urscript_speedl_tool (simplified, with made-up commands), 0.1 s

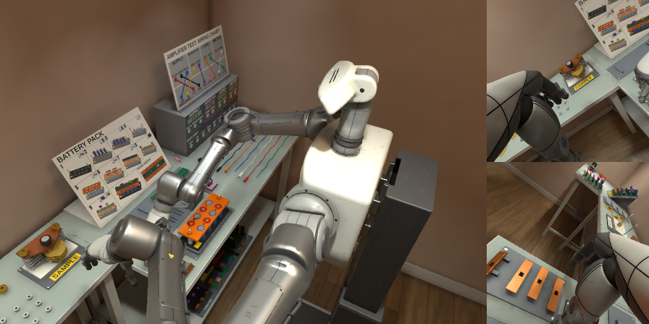R -231 965 731, -1 100 -2, -51 -2 -86, 60, tips 10 -1 134, 17 104 135, 7 47 80, -11 44 71. L -274 766 522, 0 100 0, 89 0 -46, 104, tips 9 10 133, 25 -112 135, 7 -113 135, -11 -113 131. Base. Camera 1013, 3 62 79, 100 -5 0

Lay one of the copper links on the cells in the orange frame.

right: speedl(in_tool([0.004, -0.002, 0.045, 0.00, 0.00, 0.00]), a=5)
right: rq_move(122)
right: set_thumb([0.006, 0.034, 0.000])
right: set_index([-0.005, -0.034, 0.000])
right: set_middle([0.000, 0.000, 0.000])
right: set_ring([0.000, 0.000, 0.000])
left: speedl(in_tool([0.000, 0.000, 0.000, 0.00, 0.00, 0.00]), a=5)
left: rq_move(0)
left: set_thumb([0.000, 0.000, 0.000])
left: set_index([0.000, 0.000, 0.000])
left: set_middle([0.000, 0.000, 0.000])
left: set_ring([0.000, 0.000, 0.000])
set_base([0.000, 0.000, 0.00])
